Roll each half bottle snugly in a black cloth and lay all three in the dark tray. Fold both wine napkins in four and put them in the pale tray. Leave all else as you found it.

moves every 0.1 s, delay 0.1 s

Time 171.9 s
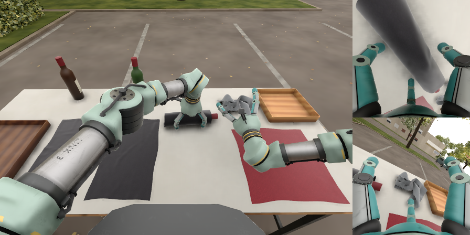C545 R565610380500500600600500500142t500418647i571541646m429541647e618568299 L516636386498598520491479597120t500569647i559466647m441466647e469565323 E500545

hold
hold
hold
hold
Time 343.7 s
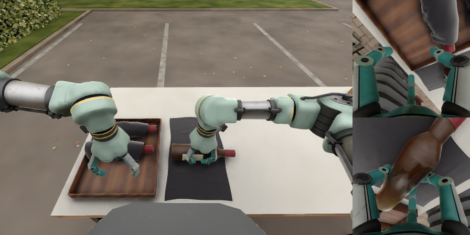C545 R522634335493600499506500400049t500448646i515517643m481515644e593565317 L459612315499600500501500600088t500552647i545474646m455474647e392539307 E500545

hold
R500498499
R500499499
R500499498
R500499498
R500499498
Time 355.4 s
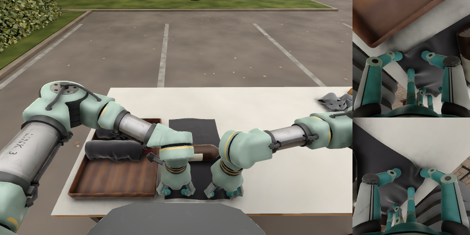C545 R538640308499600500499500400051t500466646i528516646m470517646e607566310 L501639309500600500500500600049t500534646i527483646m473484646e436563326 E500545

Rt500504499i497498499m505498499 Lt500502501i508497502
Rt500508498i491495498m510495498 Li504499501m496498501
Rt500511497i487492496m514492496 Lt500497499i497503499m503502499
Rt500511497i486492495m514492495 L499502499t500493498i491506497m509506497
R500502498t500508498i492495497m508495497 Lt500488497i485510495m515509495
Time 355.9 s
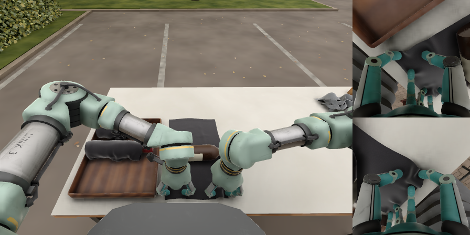C545 R538640308499600500499500400031t500473644i519511643m480511643e606566309 L501639309499600500500500600046t500533646i527484645m474485645e436563326 E500545

Rt500504500i498499501m502499501 Lt500487496i484510494m516509494
Rt500500502i503502503m497502503 L499501498t500492498i491505497m509505497
R499502497i504503503m496503503 L500501498t500497500i498501501m502501501
Rt500499502i504502502m496502502 L500501499t500501502i503498503m497498503
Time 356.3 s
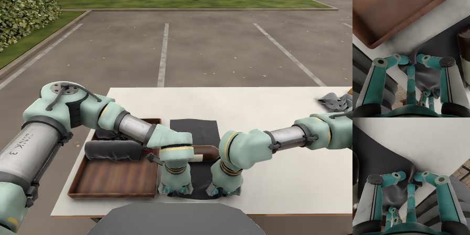C545 R538640308499600500499500400023t500478644i515509643m484509644e607566309 L501640309499600500500500600015t500520642i512493640m489493640e436563326 E500545

Ri503502502 Lt500502503i505497504m495498504
R500502498t500498502i503502502m497502502 L499502499t500503503m496498503
L499503499i504498502m496498502
L499503499i503498502
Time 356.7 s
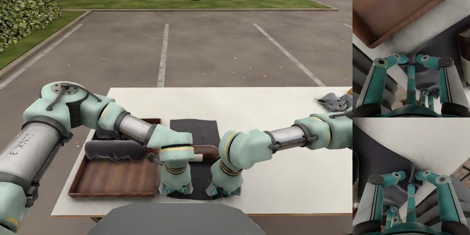C545 R538640308499600501499501400027t500477645i517510645m481511645e607566310 L501640310500600501500499600020t500520644i515491644m485491644e436563326 E500545

Rm498501501 Lm497498502
Rt500497501i504502501m497502501 L499502499t500505502i505497502m495497502
Rt500494501i507504502m494503501 Lt500508502i508495502m492495502
R500502498t500493502i508505502m493504502 Lt500510502i510494502m490494502
Rt500493502i508505502m493504502 Lt500509502i510494502m490494502
Rt500493502i508505502m494504502 Lt500509502i509495502m490494502
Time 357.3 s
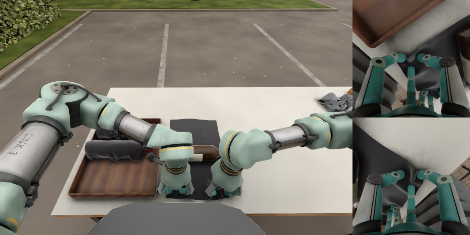C545 R538640308499600500499500400035t500474646i522513645m477513646e607566310 L501640309500600500500500600032t500525645i521488645m480488644e436563326 E500545

Rt500493501i507504502m494504501 Lt500508503i509495503m490494503
Ri507504502m494503501 Lt500509503i509495503m490494503
Rt500496501i505503502m496502501 L499502500t500505502i505498502m495497502
R500502499t500502500i500499500m502499500 Lt500499500i498502500m502501500
Rt500507498i493496498m509495497 Lt500495499i493505498m507504498
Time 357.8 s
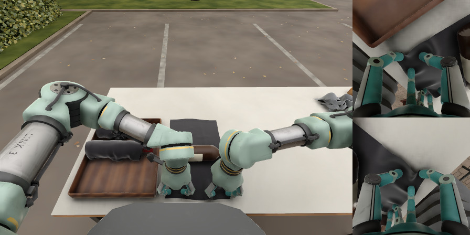C545 R538640308499600500499500400042t500470646i524514646m475515646e607566310 L501640310500600500500500600039t500528646i524486645m476486645e436563326 E500545

Rt500512496i487492495m515491494 Lt500493498i491506497m509506497
Rt500515495i482489492m518490492 L499502499t500492498i490506497m510506497
R498501499t500518492i479487488m521488488 L500501499t500489496i487507494m513508494
R498501500t500515494i483490491m516491491 L500501499t500490497i489506495m512506495
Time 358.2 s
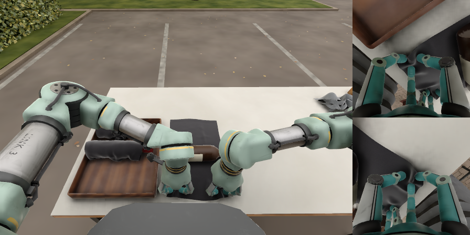C545 R538640307499600500499500400010t500483642i510506640m490506640e606567309 L501640309499600500500500600019t500520643i514492643m485492643e436563326 E500545

R497500502t500511496m512493494 L501501500t500491498i491505496m510505496
R497501502i488495494m513494494 L501501501t500494499i494504498m506503498
R497502502t500511495i485493492m515493492 L501501501t500495499i493503498m506503498
R497503502t500513494i484492490m516492490 L501501501t500495499i492504497m507503497
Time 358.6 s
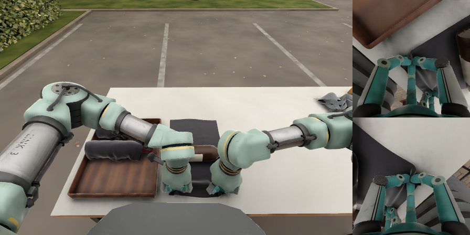C545 R537641309499600500499500400002t500489641i508503640m493503640e606567310 L501641310499600500500500600002t500511641i508496640m492497640e436563326 E500545

R497502502t500514494i482491490m517491490 L501502501m508504497
R497502503i482491489m518491489 L502502502t500494498i491504496m509504496
R498503503t500514493m518490488 L502502502i491505495
R498503503t500514492i481489487m519489487 L502502503t500494498i490505495m509505495
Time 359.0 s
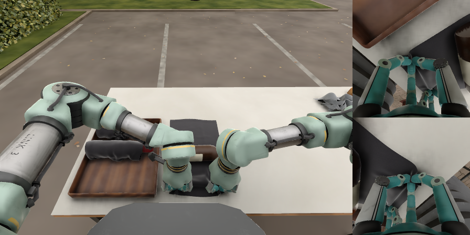C545 R537641310499600500499500400001t500491642i507504642m493504641e605567311 L502640311499600500500500600002t500510642i508496642m493496641e437563327 E500545

R498503503 L502502503
R498502503 Lt500494497
R498502502 Lt500493497i490506494m510506495
L500502501
